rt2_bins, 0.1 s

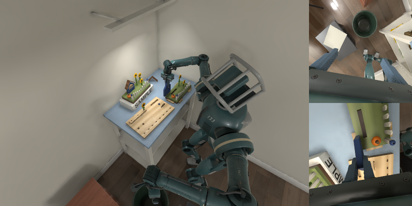R 292 -493 171, 1 0 -100, -73 69 -1, 14. L 459 341 239, 0 0 -100, 0 -100 0, 110. Base. Camera 427 508 1060, 0 -66 -75, -100 7 -6

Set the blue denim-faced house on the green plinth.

0 116 121 128 128 129 129 254 128 128 128 128 128 128 0 128 128 128
